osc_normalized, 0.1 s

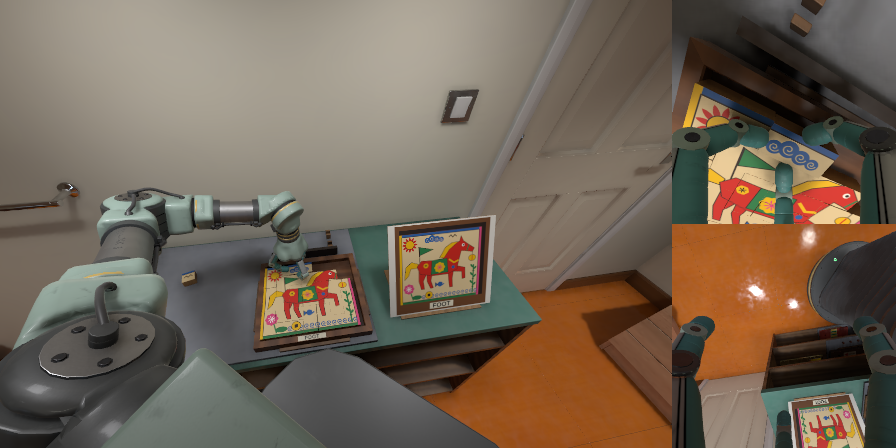R 266 -383 1098, 0 0 -100, 0 100 0, 142, tips 0 -82 147, 71 41 147, -71 41 147. L 421 391 806, 0 0 -100, 99 16 0, 37, tips 0 28 133, 21 -12 133, -24 -14 133. Base. Camera 95 43 1417, 63 39 -68, 52 -85 0

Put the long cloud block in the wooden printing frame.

[0.000, 0.000, 0.000, 0.000, 0.000, 0.000, -1.00, 0.000, 0.000, 0.000, 0.000, 0.000, 0.000, 0.000, 0.000, 0.000, 0.000, 0.000, 0.000, 0.000, 0.000, 0.000, 0.68, 0.000, 0.013, 0.006, 0.007, 0.003, 0.003, -0.009, -0.016, 0.011, 0.000, 0.000, 0.000]
